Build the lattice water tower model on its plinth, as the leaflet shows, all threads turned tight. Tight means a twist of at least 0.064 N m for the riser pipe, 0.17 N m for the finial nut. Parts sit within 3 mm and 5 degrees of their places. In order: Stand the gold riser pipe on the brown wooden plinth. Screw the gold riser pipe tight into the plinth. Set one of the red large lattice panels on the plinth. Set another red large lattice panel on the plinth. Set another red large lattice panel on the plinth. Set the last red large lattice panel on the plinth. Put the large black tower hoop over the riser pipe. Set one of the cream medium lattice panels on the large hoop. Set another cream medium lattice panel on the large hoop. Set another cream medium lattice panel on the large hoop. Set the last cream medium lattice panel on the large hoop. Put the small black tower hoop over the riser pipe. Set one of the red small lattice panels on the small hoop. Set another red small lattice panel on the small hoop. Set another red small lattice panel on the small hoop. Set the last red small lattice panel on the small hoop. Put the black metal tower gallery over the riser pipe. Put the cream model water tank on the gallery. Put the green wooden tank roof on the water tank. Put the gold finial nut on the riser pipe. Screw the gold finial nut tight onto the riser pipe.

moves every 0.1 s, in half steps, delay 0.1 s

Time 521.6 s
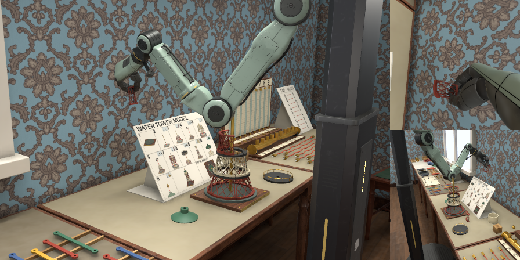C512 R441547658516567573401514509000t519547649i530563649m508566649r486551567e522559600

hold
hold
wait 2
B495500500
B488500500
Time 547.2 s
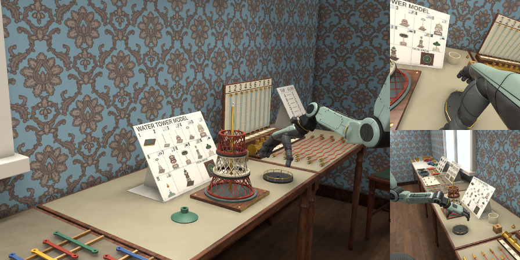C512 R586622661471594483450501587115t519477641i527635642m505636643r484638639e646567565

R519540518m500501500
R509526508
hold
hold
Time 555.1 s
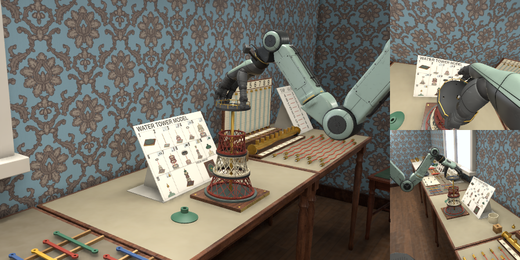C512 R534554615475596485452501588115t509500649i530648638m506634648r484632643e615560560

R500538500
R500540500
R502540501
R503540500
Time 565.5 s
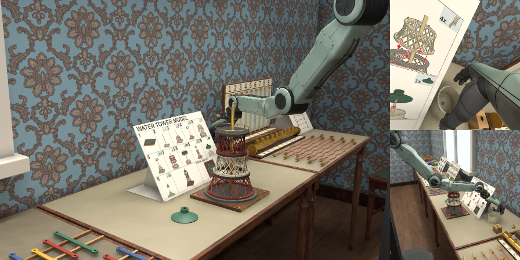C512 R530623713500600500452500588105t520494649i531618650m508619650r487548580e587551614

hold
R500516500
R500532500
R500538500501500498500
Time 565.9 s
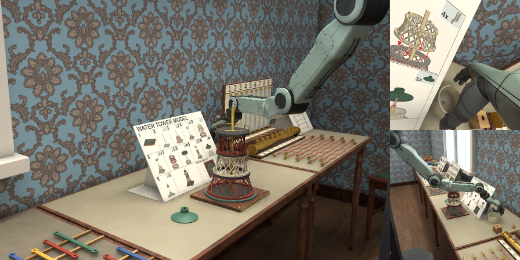C512 R530625713500600499452500588105t520494649i531618650m508619650r487548580e587551614

R502532501
R501520498
hold
hold
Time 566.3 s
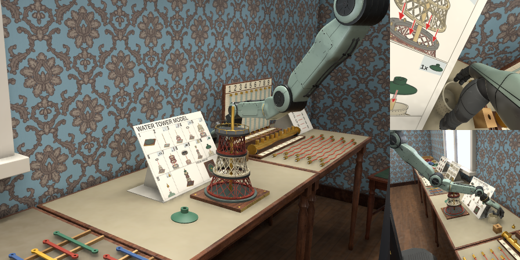C512 R530631713501600500452500588105t520494649i531618650m508619650r487548580e586549615

hold
Rt500502500i500498500m500498500
Rt500505500i500495500m500495500
hold
Rt500504500i500496500m500495500
Rt500504500i500495500m500495500
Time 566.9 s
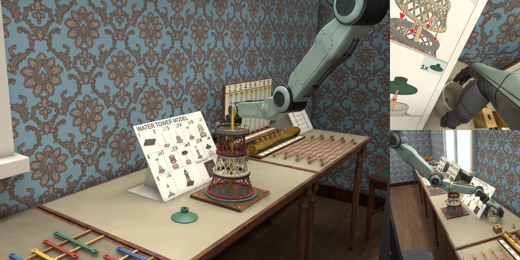C512 R530631713500600500452500588095t520499649i531613650m508614650r487548580e586550615

Rt500504500m500495500
Rt500504500i500495500m500495500
Rt500504500i500495500m500495500
Rt500504500i500495500m500495500
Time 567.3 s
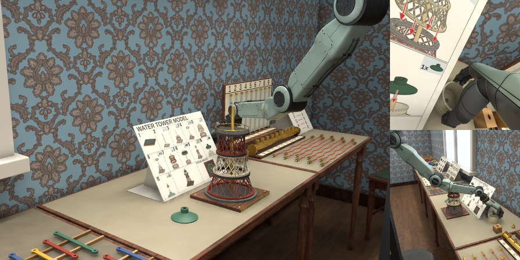C512 R530631713500600500452500588085t520504649i531607650m508608650r487548580e586550615

Rt500504500i500495500m500495500
Rt500504500i500495500m500495500
Rt500504500i500495500m500495500
Rt500503500i500499500m500499500r500500499
Rt500510500i499496500m500496499r500500497
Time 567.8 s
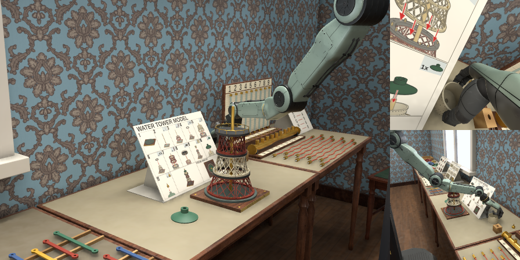C512 R530631713500600500452500588075t520507649i531602650m508602650r487548580e586550615

Rt500518500i499493500m500493499r500500496
Rt501520499i499491500m500491499r500500496
Rt501520499i499490500m500490499r500500496
Rr500500497
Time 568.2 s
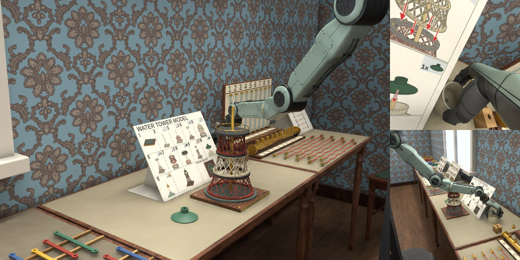C512 R530631713501600500452500588073t520509649i531602650m508602650r487548576e586550615

R500496500r500500497
R500482500r500501497
R500464500
R500458500r500501497
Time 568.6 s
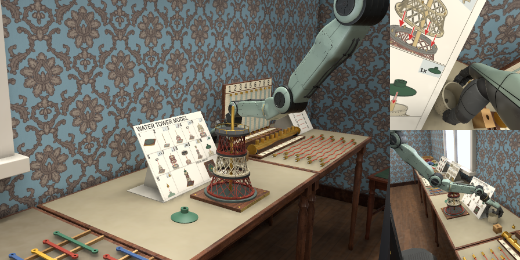C512 R530628713500600500452500588073t520509649i531601650m508602650r487549572e587550615

R501464498
R500478500r500501497
R500492500
hold
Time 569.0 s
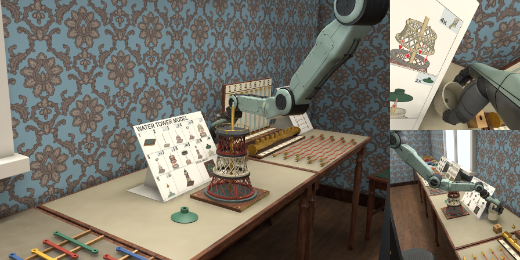C512 R530622713500600500452500588073t520509649i531601650m508602650r487550568e588552613

Rr500501499
hold
B495500500
B486500500
B476500500
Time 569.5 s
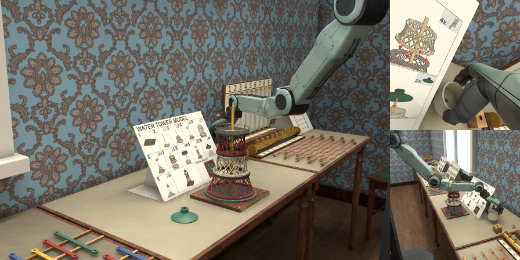C512 R531622713501600500452500588073t520509649i531601650m508602650r487551567e588552613

B467500501
B459500501
B453500501
B448500501
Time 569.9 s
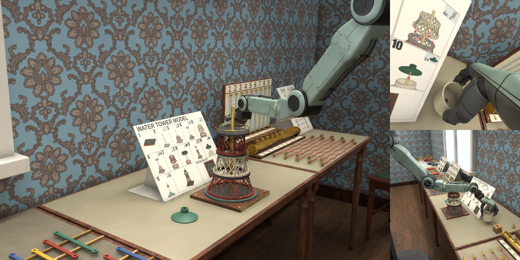C512 R542622704501600500452500588073t520509649i531601650m508602650r487551567e599552604

B444500501
B441500501
B441500501
B443500501
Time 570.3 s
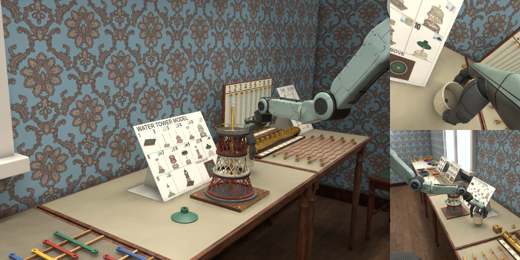C512 R561622689501600500452500587073t520509649i531601650m508602650r487551567e619552590

B446500501
B451500501
B458500501
B465500501
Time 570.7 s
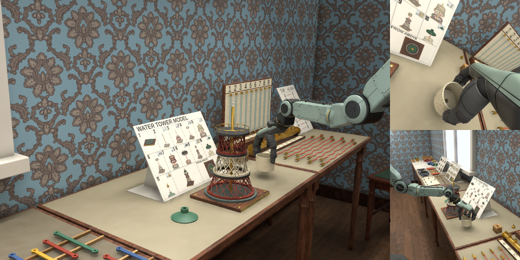C512 R581622675500600500451500587073t520509649i531601650m508602650r487551567e638552575

B474500500
B483500500
hold
hold
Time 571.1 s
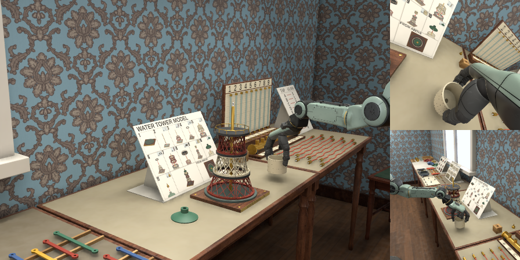C512 R590622667500600500451500587073t520509649i531601650m508602650r487551567e648552568

hold
hold
hold
hold
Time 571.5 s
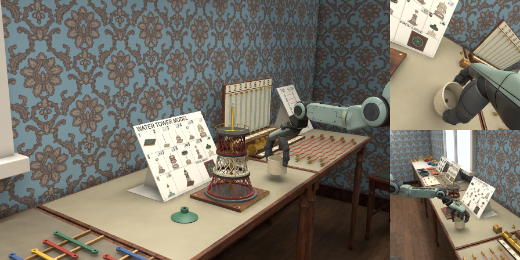C512 R590622668501600500451500587073t520509649i531601650m508602650r487551567e648552568

hold
hold
R492486491
R485468480
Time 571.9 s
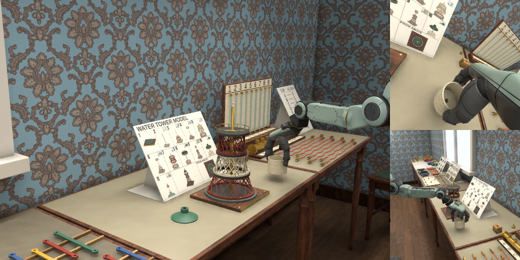C512 R590622668501600500451500587073t520509649i531601650m508602650r487551567e648552568

R478450470
R470438463
R463426460
R463420457
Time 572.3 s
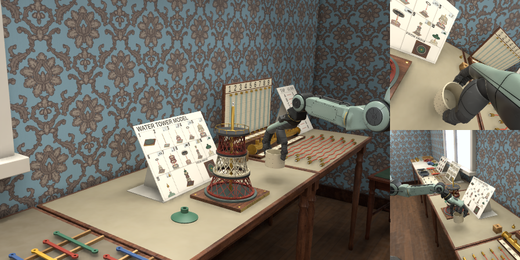C512 R585612662500600501451499587073t520509649i531601650m508602650r487551567e647555563

R463414457
R463412457
R463412460
R463412460
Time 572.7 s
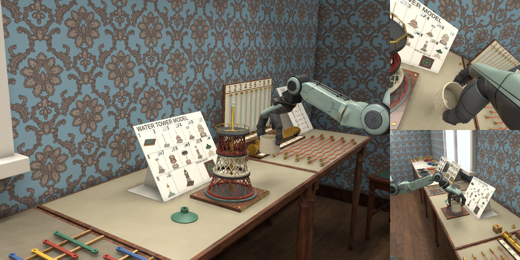C512 R577594652500600501451499587073t520509649i531601650m508602650r487551567e644556559

R463410460
R463408463
R463408463
R462410464
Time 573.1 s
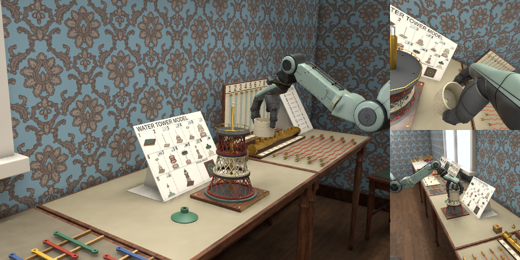C512 R569574644500600501451499587073t520509649i531601650m508602650r487551567e638553559

R459410465
R458410463498502499500
R456412462
R453416462498504499500
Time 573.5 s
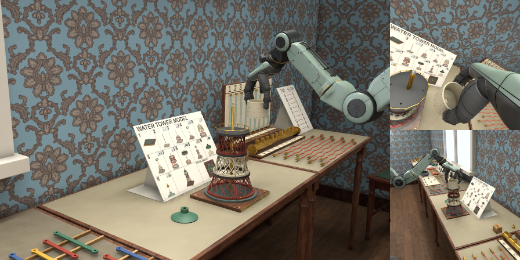C512 R560555636500600501452500588073t520509649i531601650m508602650r487551567e628546561

R444424461500508500500
R437436457500508500500
R434458455500506500500
R437480457t500520498i500490499
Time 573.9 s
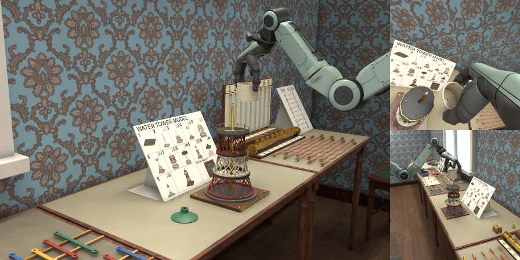C512 R548538627500600500456500590073t520509649i531601650m508602650r487551567e616537560

R449498467
R466510478
R483518489
R495522496
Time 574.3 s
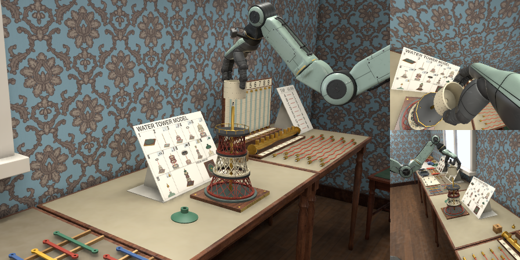C512 R537537619501600500458500591073t519509649i531601650m508602650r487551567e610533556

R502514501
hold
hold
hold
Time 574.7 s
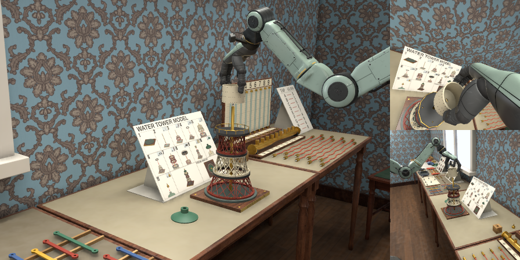C512 R536540619501600500458500591073t519509649i531601650m508602650r487551567e610534555

hold
R498508499
R498518499501500498500
R498528499
R498532499
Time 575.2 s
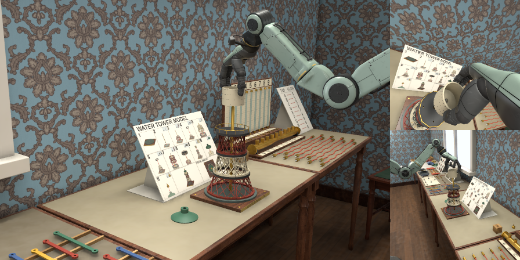C512 R536543619501600501457500591073t519509649i531601650m508602650r487551567e611535554

R500536500
R502538501
R501538498t502520499
R501538498
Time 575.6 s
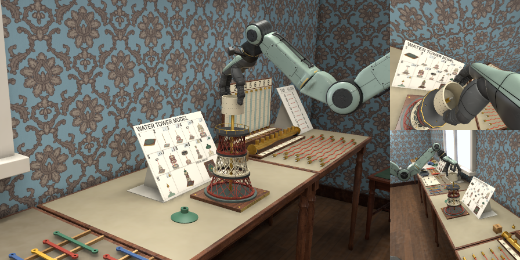C512 R536552619501600501458500591073t519509649i531601650m508602650r487551567e613539553

R500538500
R500538500
R501538498
R500536500
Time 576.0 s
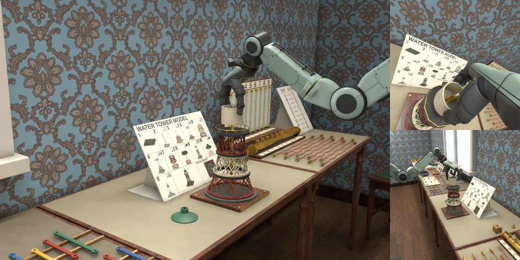C512 R536561619501600501457500591073t520509649i531601650m508602650r487551567e616543551

R500534500
R500528500
R501514498
R501506498
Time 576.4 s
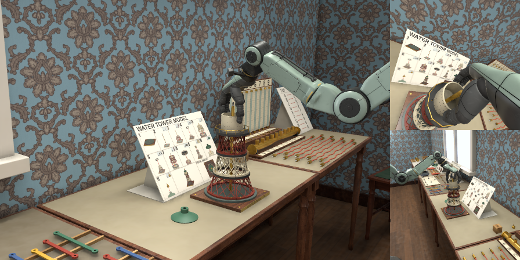C512 R536567619501600501458500591073t519509649i531601650m508602650r487551567e618545550

hold
hold
R500508500
R500510500
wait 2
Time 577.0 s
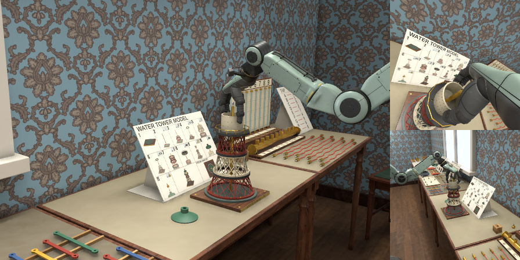C512 R536567619501600501458499591073t519509649i531601650m508602650r487551567e618545550

R500496500
R500482500
R498470499
R501464498
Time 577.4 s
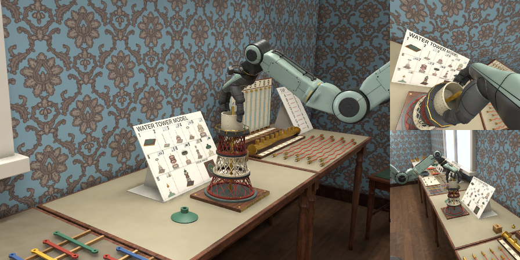C512 R536565619501600501458500591073t520509649i531601650m508602650r487551567e617545550

R501464498
R500466500
R500466500
R500466500
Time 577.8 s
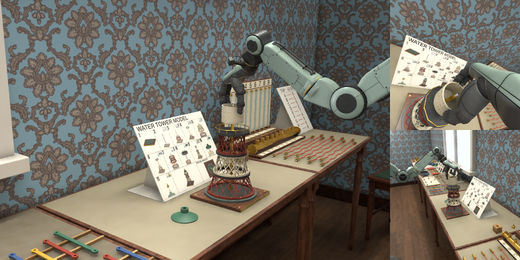C512 R536559619501600501457500591073t520509649i531601650m508602650r487551567e615542551

R500466500t503520499i499490500
R500466500
R500466500
R500468500
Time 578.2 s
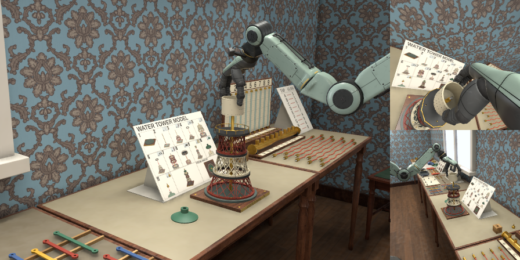C512 R536550619501600501458500591073t521509649i531601650m508601650r487551567e613539553

R501468498
R501466498
R500466500
R500472500t500520498
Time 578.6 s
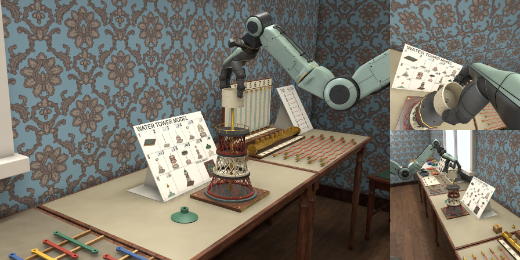C512 R536543619501600501457500591073t521509649i531601650m508601650r487551567e611536554

R500484500
R500494500
hold
hold
R503510500
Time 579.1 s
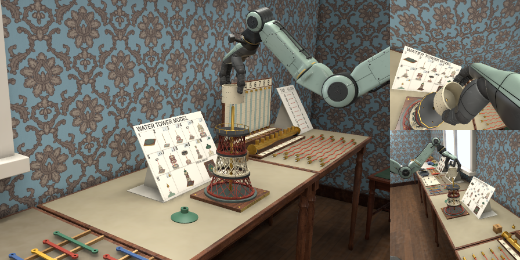C512 R536541619501600501458500591073t521509649i531601650m508601650r487551567e610534555

R503522500502500501500
R502530501
R500532500
R500536500t499520499
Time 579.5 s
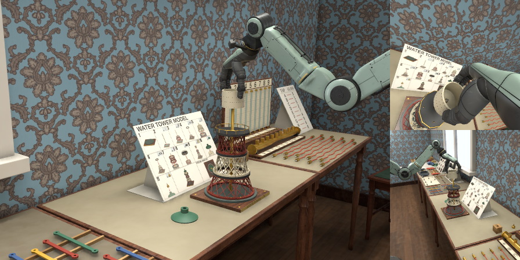C512 R536546619501600502457499590073t521509648i531601650m508601650r487551567e612537554

R500536500
R501536498
R501536498
R500536500
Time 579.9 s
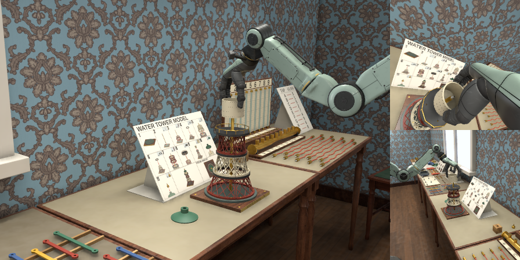C512 R536553619501600502458499591073t519509649i531601650m508602650r487551567e614541552

R500536500
R500536500
R500534500
R501532498
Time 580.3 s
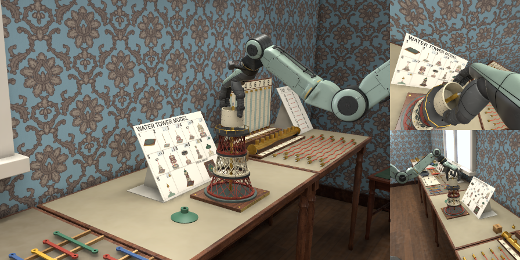C512 R536563619501600501458499591073t519509649i531601650m508602650r487551567e617544550

R501528498
R500516500
hold
Rt502520499
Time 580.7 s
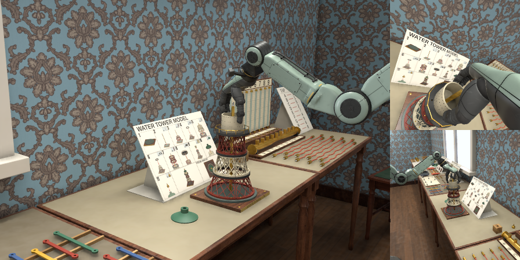C512 R536567619501600502457499591073t519509649i531601650m508602650r487551567e618546549

hold
hold
R500508500
R500510500
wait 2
R500496500
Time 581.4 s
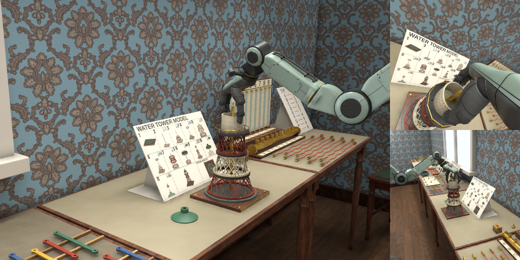C512 R536567619500600502457499590073t519509649i531601650m508601650r487551567e618546549

R500482500
R500470500
R501464498
R503464500
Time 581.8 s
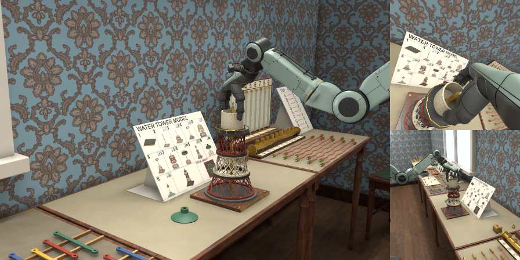C512 R536563619501600502458499591073t520509649i531601650m508601650r487551567e617545550

R500464500
R500468500
R500468500
R500466500
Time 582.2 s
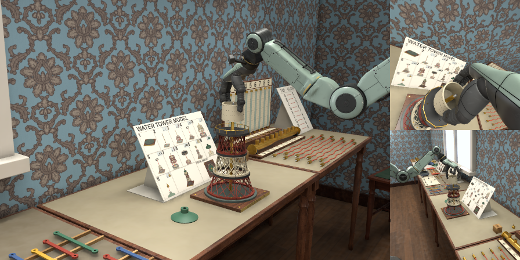C512 R536556619501600502457499591073t520509649i531601650m508601650r487551567e615542551

R500466500
R500466500
R500466500
R500466500
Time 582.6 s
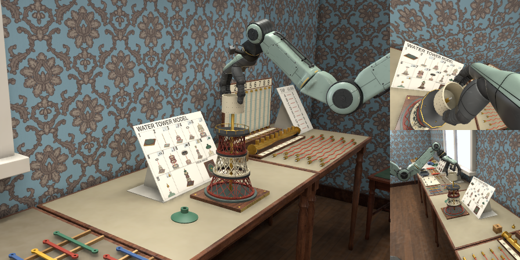C512 R536549619501600502458499591073t520509649i531601650m508601650r487551567e613539553

R501466498t503520499i498490499
R500466500
R500472500
R502484501
